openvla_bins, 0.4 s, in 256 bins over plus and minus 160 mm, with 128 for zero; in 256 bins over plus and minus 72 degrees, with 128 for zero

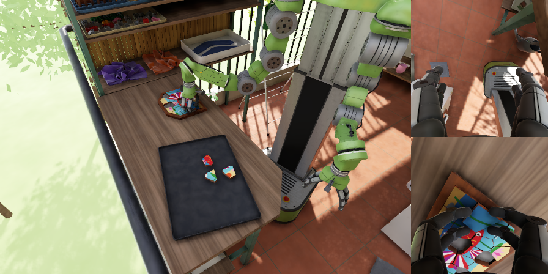R -81 -164 1341, 1 70 72, -38 67 -64, 27, tips 19 -20 130, 18 23 130, -18 21 130, -18 -25 130. L 469 222 942, 1 70 72, -73 -48 48, 126, tips 18 74 147, 18 -74 147, -18 -74 147, -18 74 147. Base. Camera 872, -1 -70 -72

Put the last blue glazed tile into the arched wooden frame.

128 132 132 128 128 128 25 128 128 128 128 128 128 128 128 128 128 128 128 128 128 128 128 128 128 255 128 128 128 128 128 128 128 128 128 128 128 128 128 128 128
